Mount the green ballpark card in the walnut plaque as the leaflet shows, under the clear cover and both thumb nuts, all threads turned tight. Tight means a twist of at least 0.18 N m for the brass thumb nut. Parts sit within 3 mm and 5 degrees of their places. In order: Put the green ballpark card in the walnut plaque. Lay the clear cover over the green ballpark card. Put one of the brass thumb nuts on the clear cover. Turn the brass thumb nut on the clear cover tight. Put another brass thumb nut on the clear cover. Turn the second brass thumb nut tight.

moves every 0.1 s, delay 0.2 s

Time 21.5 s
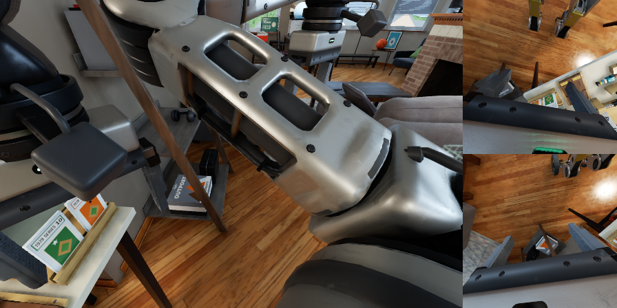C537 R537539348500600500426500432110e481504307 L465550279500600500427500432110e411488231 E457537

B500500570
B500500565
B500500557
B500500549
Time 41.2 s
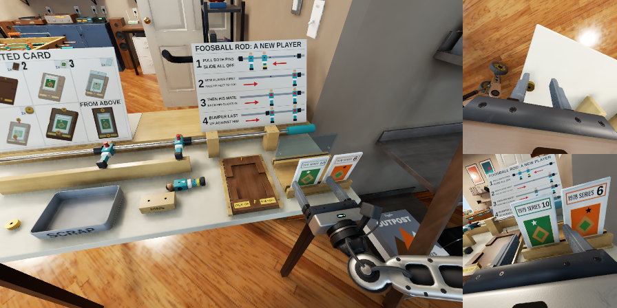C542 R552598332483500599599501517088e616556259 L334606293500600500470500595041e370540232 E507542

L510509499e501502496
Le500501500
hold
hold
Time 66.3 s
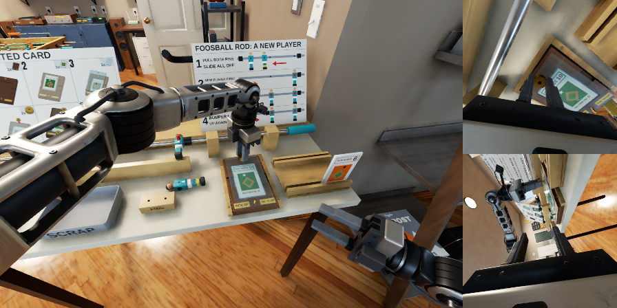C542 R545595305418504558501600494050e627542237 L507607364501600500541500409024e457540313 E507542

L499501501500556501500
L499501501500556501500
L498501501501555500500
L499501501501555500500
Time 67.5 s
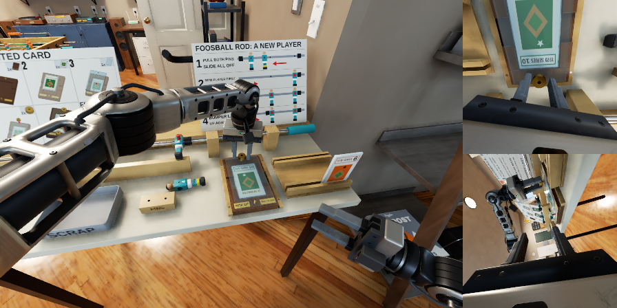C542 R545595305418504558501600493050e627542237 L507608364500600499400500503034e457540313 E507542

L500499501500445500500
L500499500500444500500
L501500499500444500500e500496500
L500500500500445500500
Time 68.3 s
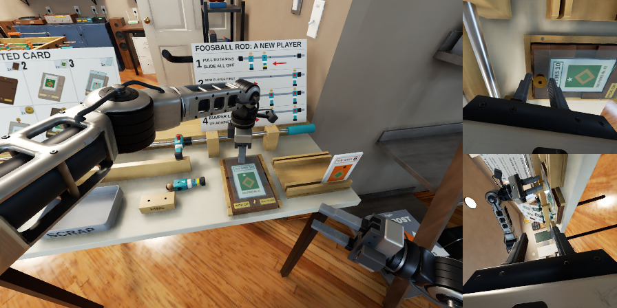C542 R545595305418504558501600494050e627542237 L507607364500600500506500400034e457539313 E507542

L500500500500445500500
L500500500500445500500
L500499500500444500500
L500499500500444500500
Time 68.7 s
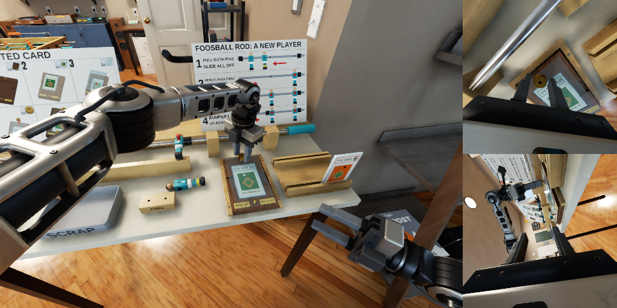C542 R545595305418504558501600494050e627542237 L507607364500600500578500438034e457539313 E507542

L500500500500445500500
L500500500500445500500
L500499500500444500500
L500499500500444500500
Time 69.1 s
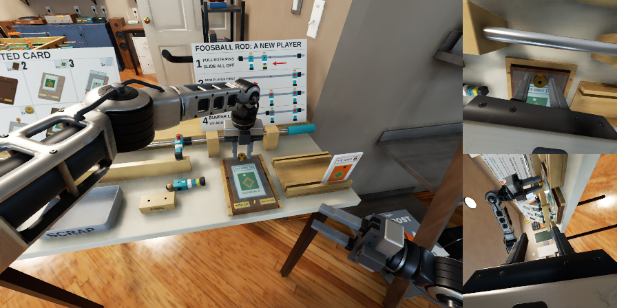C542 R545595305418504558501600494050e627542237 L507607364500600500599500516034e457539313 E507542

L500500500500445500500
L499500500500445500500
L499500500500445500500
L500500500500444500500
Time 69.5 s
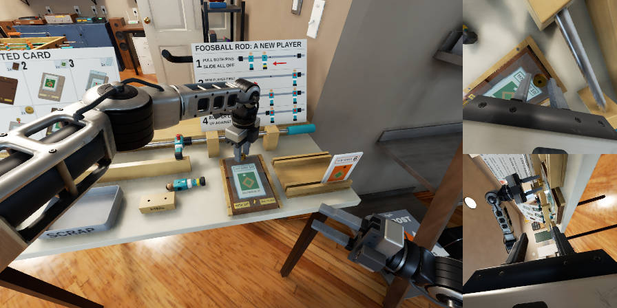C542 R545595305418504558501600494050e627542237 L507607364500600500554500584034e457538313 E507542

L501500500499444500500
L500500500499448500500
L500500500500468500500
L500500500500489500500
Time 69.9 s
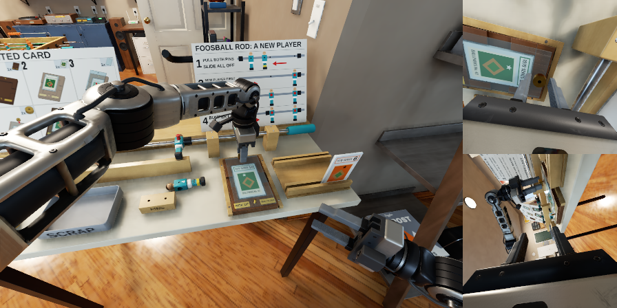C542 R545595305418504558501600494050e627542237 L507607364500600500474500596034e457538313 E507542

hold
L500500500500500500478
L500500500
L500500500
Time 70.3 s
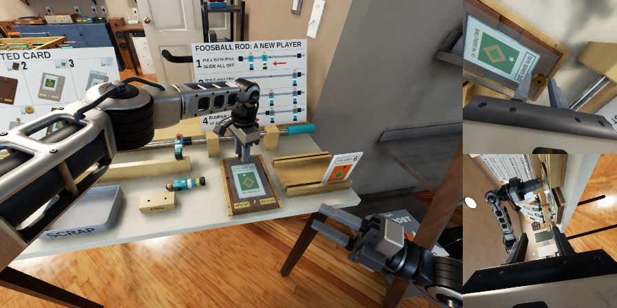C542 R545595305418504558501600494050e627542237 L507607364500600500456500590034e457538313 E507542

hold
L500500500500504500500
L500500500500524500500
L500500500500544500500
L500500500500553500500
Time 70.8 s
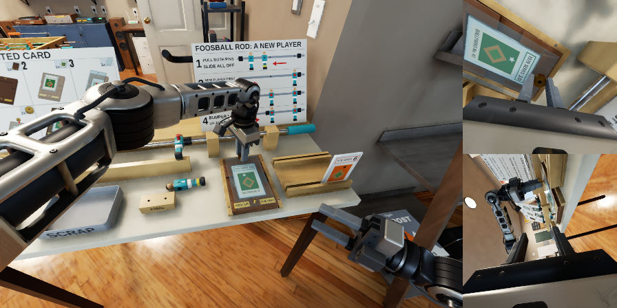C542 R545595305418504558501600494050e627542237 L507607364500600500458500591025e457538313 E507542

L500500500500555500500
L500500500500556500500
L500500500500556500500
L500500500500556500500
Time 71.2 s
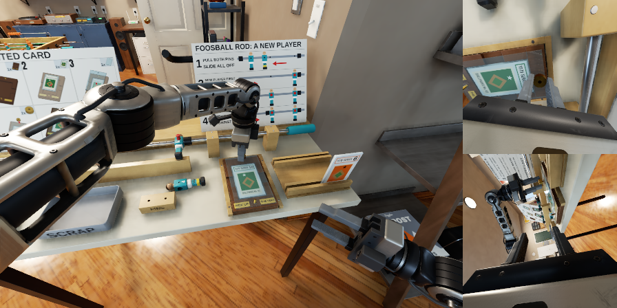C542 R545595305418504558501600494050e627542237 L507607364500600500530500596024e457538313 E507542

L500500500500555500500
L500500500500555500500
L500500500500556500500
L500500500500556500500
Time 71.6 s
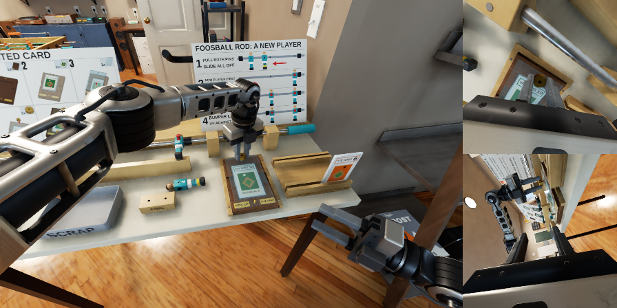C542 R545595305418504558501600494050e627542237 L507607364500600500591500542024e457539313 E507542

L500500500500555500500
L500500500500555500500
L500500500500556500500
L499500500500556500500
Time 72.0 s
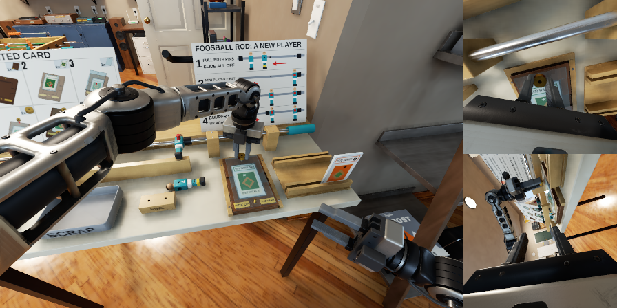C542 R545595305418504558501600493050e627542237 L507607364500600500592500461024e457539313 E507542

L499500500500556500500
L500500500500555500500
L500500500500555500500
L500501500500556500500
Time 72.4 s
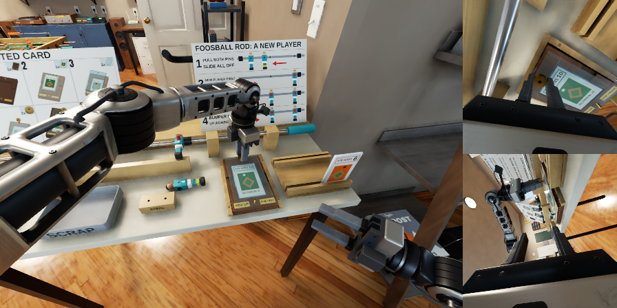C542 R545595305418504558501600493050e627542237 L507607364500600500532500405024e457540313 E507542

L499501500500556500500
L499501500500555500500
L500501500500555500500
L500501500500556500500
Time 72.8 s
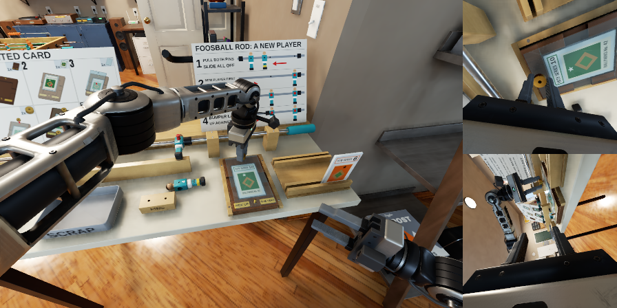C542 R545595305418504558501600494050e627542237 L507607364500600500451500413024e457540313 E507542

L500501500500556500500
L500501500500555500500
L500501500500551500500
L500501500500533500500
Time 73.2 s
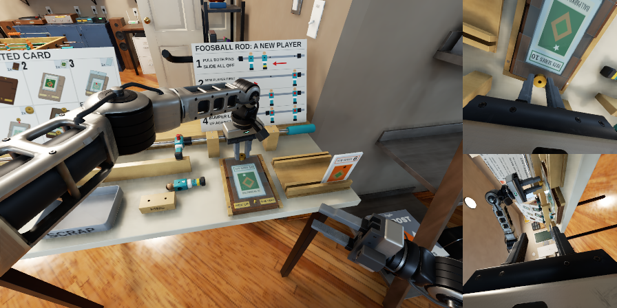C542 R545595305418504558501600494050e627542237 L507607364500600500402500478024e457540313 E507542

hold
hold
hold
L500501500500477500510
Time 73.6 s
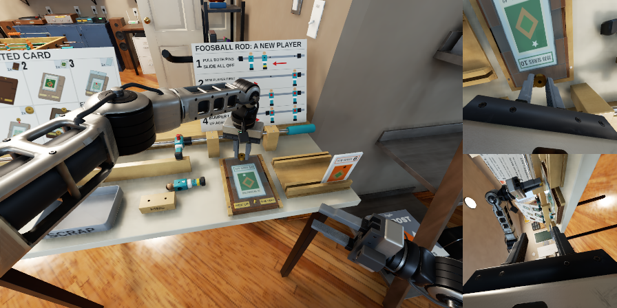C542 R545595305418504558501600494050e627542237 L507607364500600500404500527024e457540313 E507542

L500501500500453500500
L500500500500444500500
L500499500500445500500
L500499500500445500500e500495500
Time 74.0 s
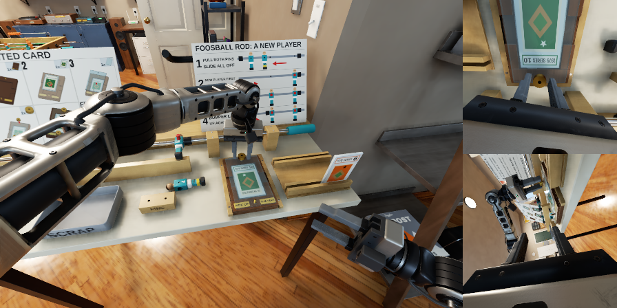C542 R545595305418504558501600493050e627542237 L507607364500600500400500494034e457541313 E507542

L500500500500444500500
L501500500500444500500
L500500500500445500500
L500500500500445500500
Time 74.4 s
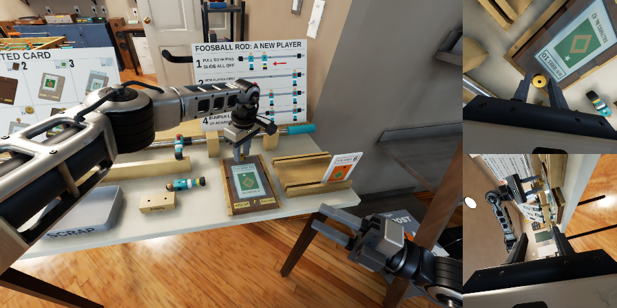C542 R545595305418504558501600494050e627542237 L507607364500600500438500422035e457539313 E507542

L500500501500445500500
L500500500500444500500
L500500500500444500500
L500500500501445500500
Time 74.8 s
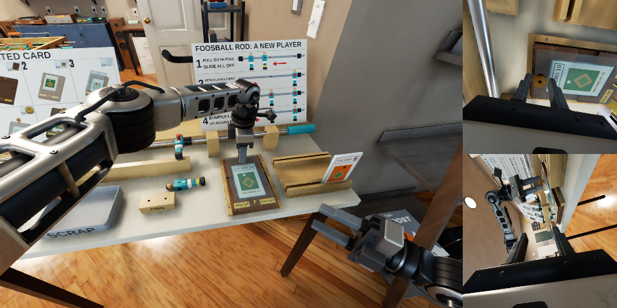C542 R545595305418504558501600494050e627542237 L507607364500600500516500401035e458539313 E507542

L500500500500445500500
L500500500500444500500
L500500500500444500500
L500500500500445500500
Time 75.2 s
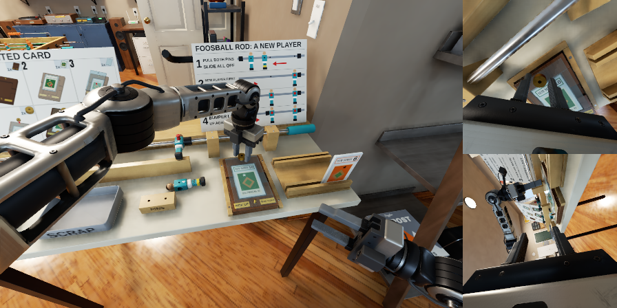C542 R545595305418504558501600494050e627542237 L507607364500600500584500446035e457539313 E507542

L500499500500445500500
L500499500500445500500
L500500500500445500500
L500500500500444500500
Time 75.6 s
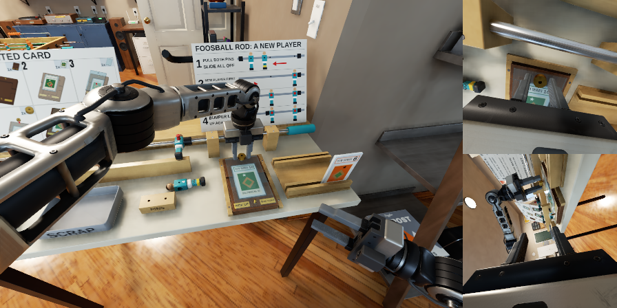C542 R545595305418504558501600494050e627542237 L507607364500600500596500527035e457539313 E507542

L500500500500444500500
L500500500500445500500
L500500500500445500500
L500500500500444500500
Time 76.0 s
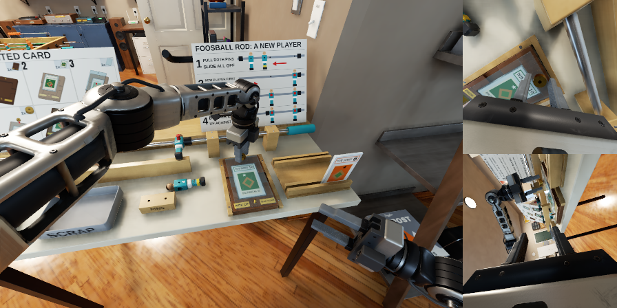C542 R545595305418504558501600494050e627542237 L507607364500600500544500590035e457538313 E507542

L500500500500448500500
L500500500500468500500
L500500500500489500500
hold
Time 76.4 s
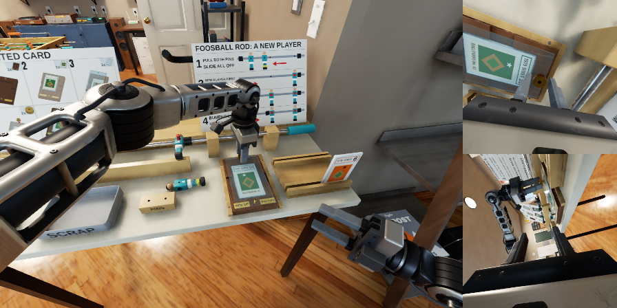C542 R545595305418504558501600494050e627542237 L507607364500600500465500594034e457538313 E507542

L500500500500500500478
hold
L500500500
hold
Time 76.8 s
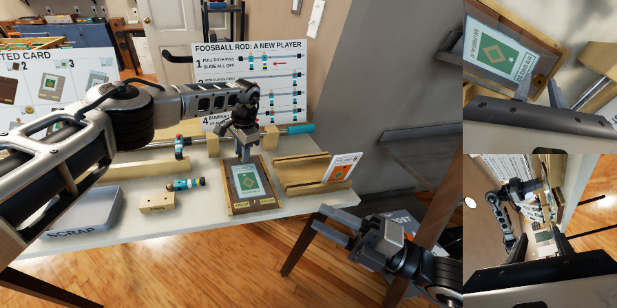C542 R545595305418504558501600494050e627542237 L507607364500600500456500590025e457538313 E507542

L500500500500504500500
L500500500500523500500
L500500500500544500500
L500500500500554500500
